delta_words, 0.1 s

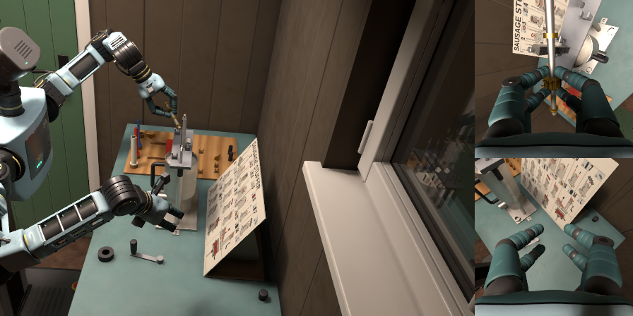R -73 791 850, 43 71 56, 79 0 -61, 28, tips 19 -22 131, 19 22 131, -19 22 131, -19 -23 131. L -128 707 1243, 59 81 4, -76 57 -30, 4, tips 19 7 130, 19 -13 131, -19 -11 131, -19 9 130. Base. Camera 1870, 7 57 82, 99 -13 0

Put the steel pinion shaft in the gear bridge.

R right 0 tipaway 0 open 1i500500500m500501500r500500500 L right 22 down 44 near 31 tipaway 9 cw 13 tipright 3 close 4t500487494i500517493m500515493r500487493 B500500500
